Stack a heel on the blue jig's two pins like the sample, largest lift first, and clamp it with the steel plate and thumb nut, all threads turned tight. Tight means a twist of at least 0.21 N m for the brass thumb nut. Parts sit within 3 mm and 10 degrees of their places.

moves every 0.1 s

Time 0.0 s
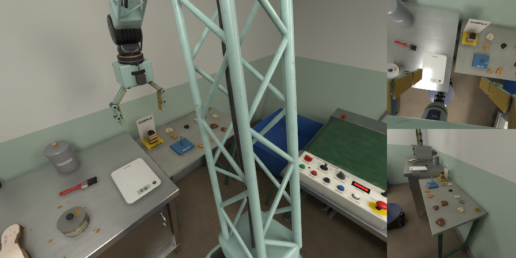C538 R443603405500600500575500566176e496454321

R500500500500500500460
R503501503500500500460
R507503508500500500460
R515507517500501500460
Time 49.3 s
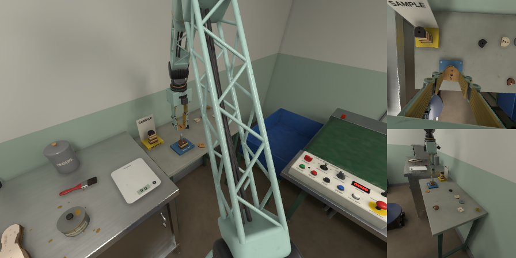C538 R480652457499600502580500560050e501483375

R505518492498493499500
R502513498
R500506500
hold
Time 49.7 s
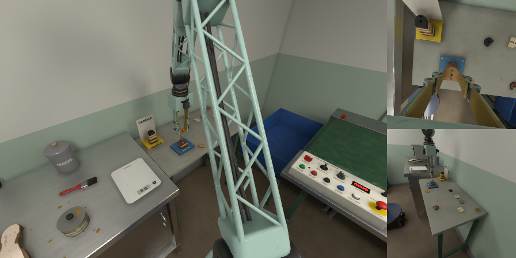C538 R482657455500600500576500565050e501486378

hold
hold
R500501499
R500502499
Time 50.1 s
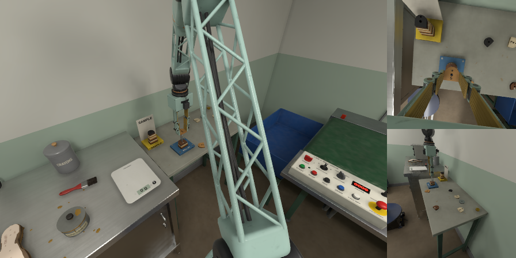C538 R482657455500600500576500565050e501486378

R500504499
R500505500
R500505500
R500505500
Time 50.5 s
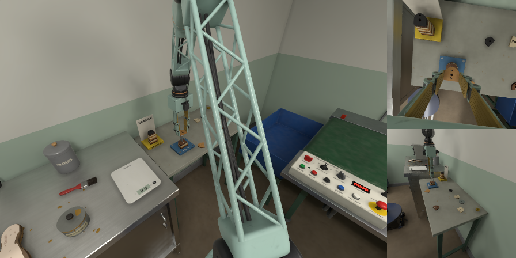C538 R482659455500600500576500565050e501487379

R500505500
R500505500
R500504500
hold
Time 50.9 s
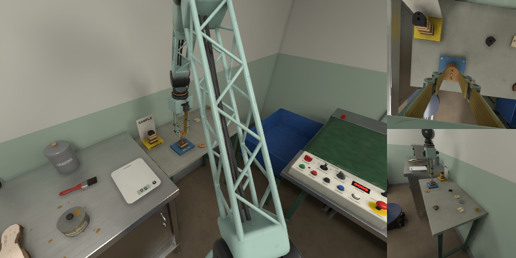C538 R482661455500600500576500565050e501488380

hold
R500500499
hold
hold
hold
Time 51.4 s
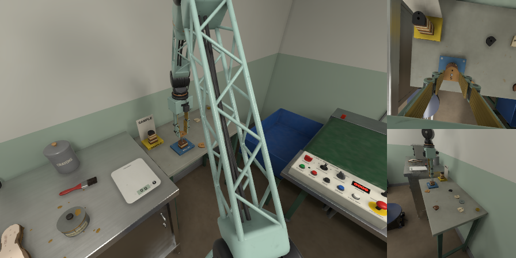C538 R482662455500600500576500565050e501488380

R500505500
R500512500
R500523500
R500529500
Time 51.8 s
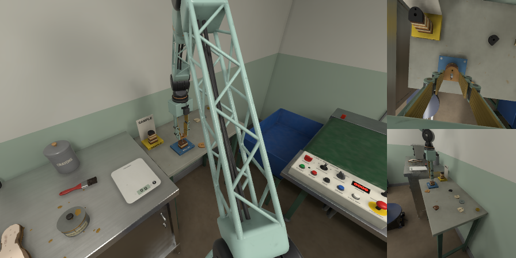C538 R482668455500600499576500565050e500490382

R500529501
R500524500
R500517500
R500511500
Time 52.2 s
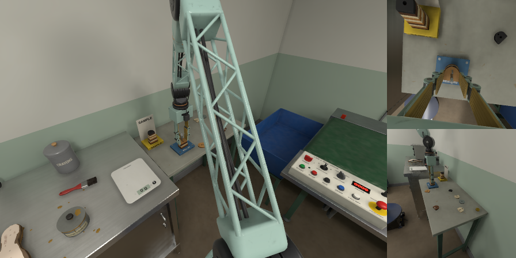C538 R482677455500600500576500565050e499496388

R500505500
R500502500500500500512
R500501500
hold
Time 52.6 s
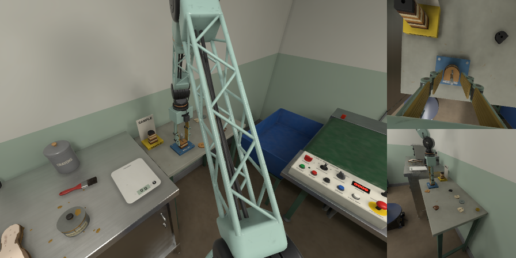C538 R482678455500600500576500565062e498497388

hold
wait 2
R500494500
R500486500
R500474500
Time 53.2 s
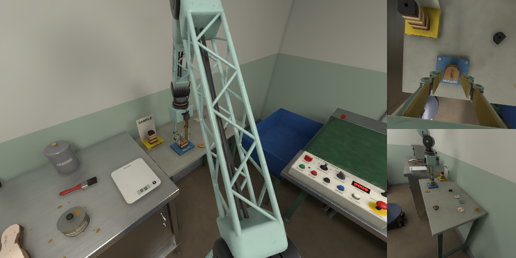C538 R482674455500600500576500565062e499496387

R500466501
R501463503500502500500
R503467508500505500500
R508474523499512500500
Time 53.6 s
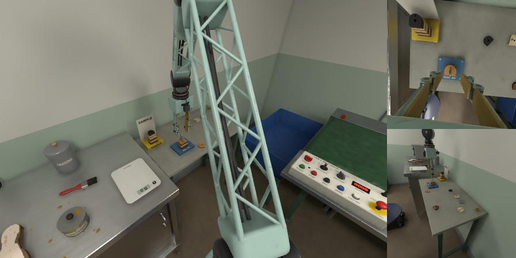C538 R483660457500600501579500561062e501488380

R512481539499519500500
R517489554499525500500
R519495559500530500500
R520500562501534500500
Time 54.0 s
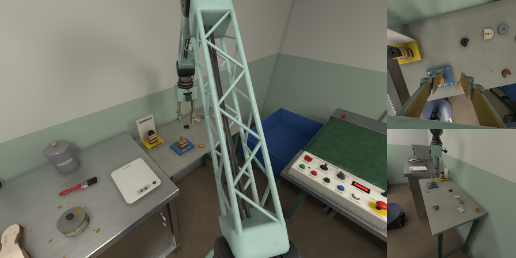C538 R489655478500600499596501528062e505494387

R520504562501536499500
R520508562501537499500
R520512562502538499500
R520515561503538500500
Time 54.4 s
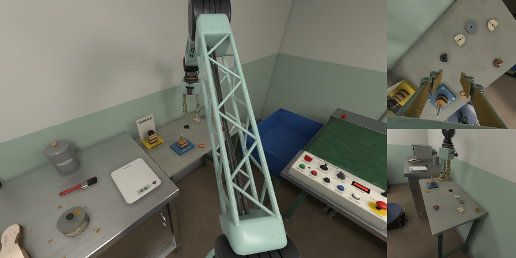C538 R498658502500600497597499476062e510511402

R519518561503537500500
R519524559503535500500
R517529556503533499500
R515533547503528499500
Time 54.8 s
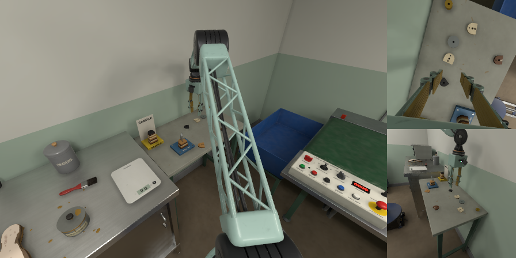C538 R504665523500600497578499438062e514535416

R512535538503523499500
R507534524503517500500
R504530514503511500500
R502522506503506500500
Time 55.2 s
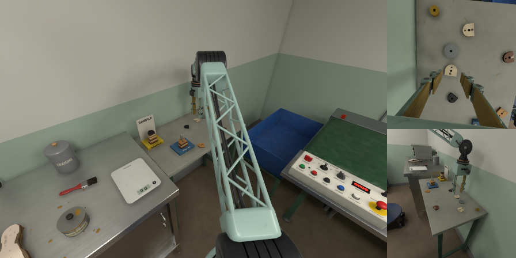C538 R508679534500600498559499419062e516554424

R501515502
hold
R500502500
hold
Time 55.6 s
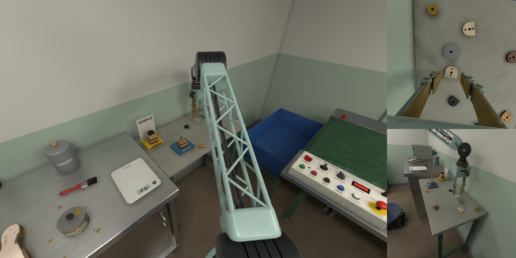C538 R508681534500600500558500419062e516554425

hold
hold
hold
R500505500
R499510500
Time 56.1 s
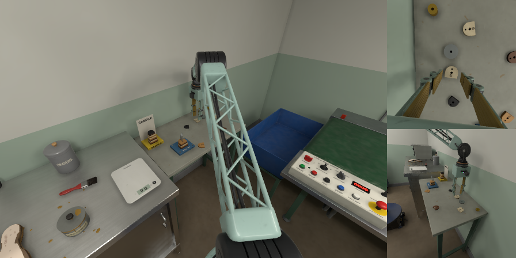C538 R508683534500600500558500419062e516554425

R499516500
R499517499
R500514500
R500510500
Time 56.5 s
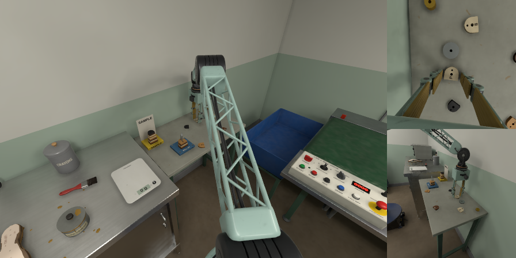C538 R508688534500600500558500419062e516558426

hold
hold
R500500500
R500500500500500500478
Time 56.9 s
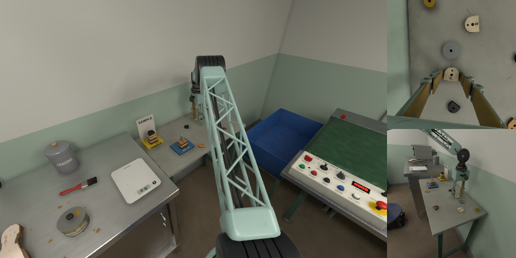C538 R508690534500600500558500419062e516558426

hold
hold
hold
hold
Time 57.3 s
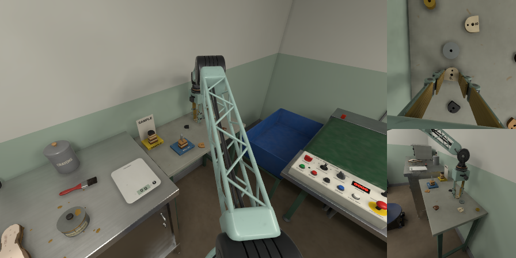C538 R508690534500600500558500419048e516558426

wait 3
R500494500
R500486499500499500500
R499471497500494500500
R497459493500488500500
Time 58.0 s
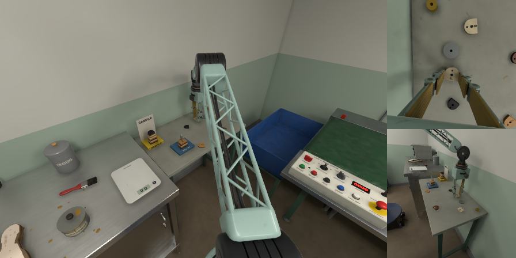C538 R508684533500600500561500421048e516554424

R494448484500481500500
R492446473499476500500
R488449462499472499500
R485456454498469499500
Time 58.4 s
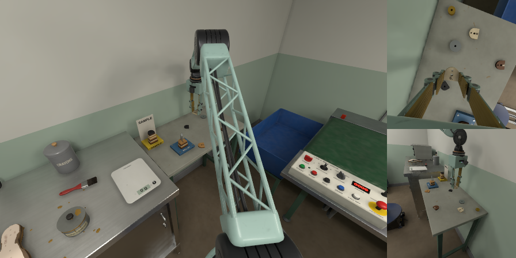C538 R505666526500600502580502439048e515531415

R483464447497467499500
R483470444497466499500
R482477442497465500500
R481481440497465500500
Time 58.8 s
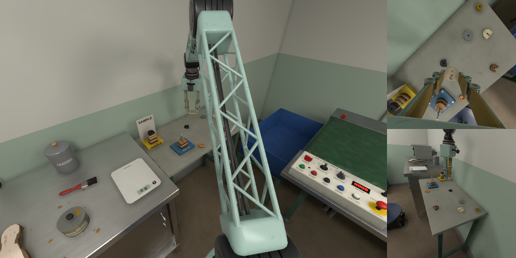C538 R497651502500600503599500489048e511506399

R481487438497466499500
R480491437497467499500
R480496438497468499500
R481501439497470500500
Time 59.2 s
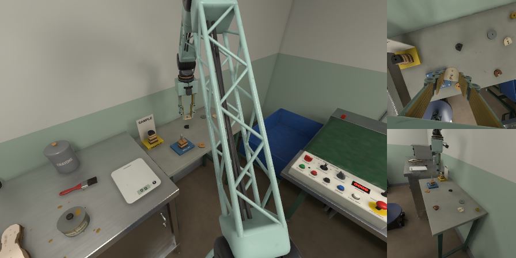C538 R489646477500600503593498535048e506489383

R482508444496475500500
R485514452497480500500
R489521467497486500500
R494523480497490500500
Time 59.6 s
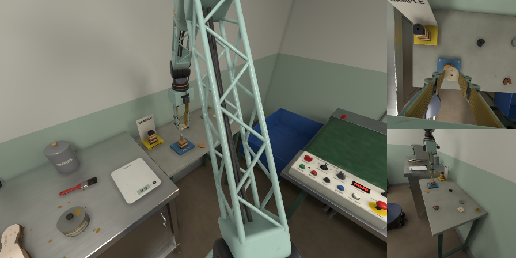C538 R482651457501600502579498562048e502483375

R497520492
R499514498
R500506500
hold
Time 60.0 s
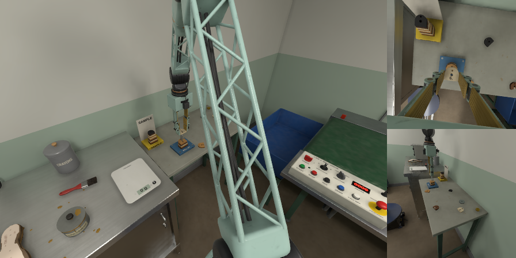C538 R482657455500600499576500565048e501486378

hold
R500500500
R500502499
R500504499500499500500
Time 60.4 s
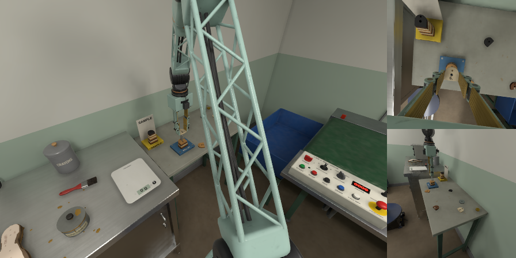C538 R482658455500600500576500565048e501486378

R500505499
R500505500
R500505500
R500505500
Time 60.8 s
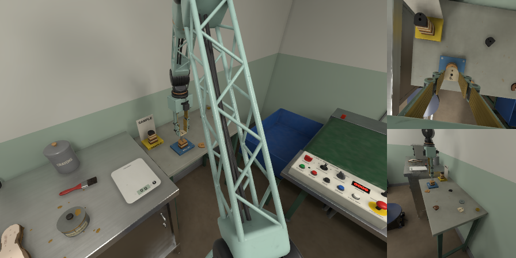C538 R482660455500600500576500566048e501487379

R500505500
R500504500
hold
hold
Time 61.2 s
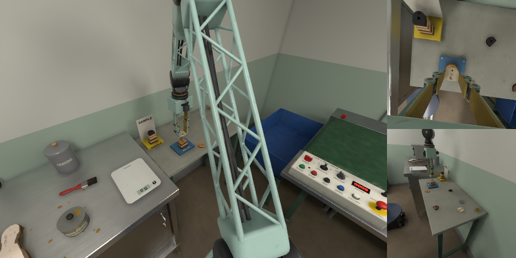C538 R482661455500600500576500566048e500488380

hold
R500505500
R500511500
R500520500
R500525500
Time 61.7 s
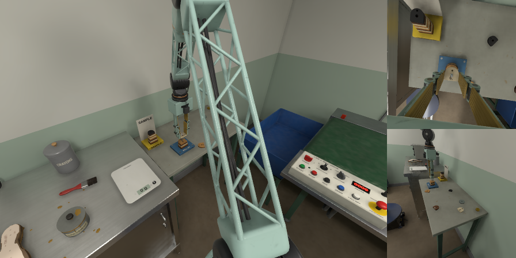C538 R482665455500600499576500566048e500490382

R500526500
R500522500
R500515500
R500509500
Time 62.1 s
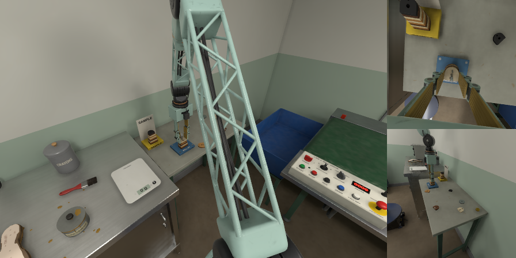C538 R482675455500600499576500566048e499495387

R500504500
R500502500501500500512
hold
hold
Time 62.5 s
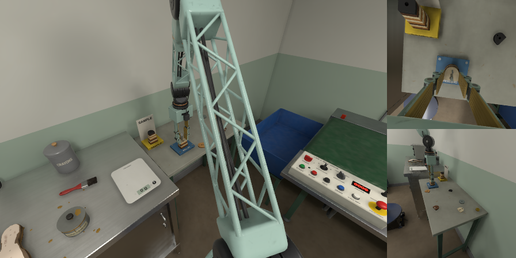C538 R482676455500600500576500566049e498496387

hold
hold
hold
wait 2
R500495500
